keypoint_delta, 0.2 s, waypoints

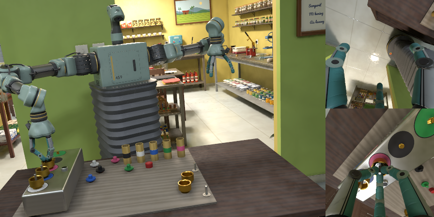R -492 418 1113, 0 100 0, 92 0 39, 5, tips 0 -11 146, 9 5 147, -9 5 147. L 271 223 1635, -1 100 0, -53 0 -85, 142, tips 0 82 147, 71 -41 147, -71 -41 147. Base. Camera 561, -2 23 97, 100 10 0

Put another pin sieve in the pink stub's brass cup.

R500491501495501498505501503t500497500i503502500m497502500 L500500500 B500500500
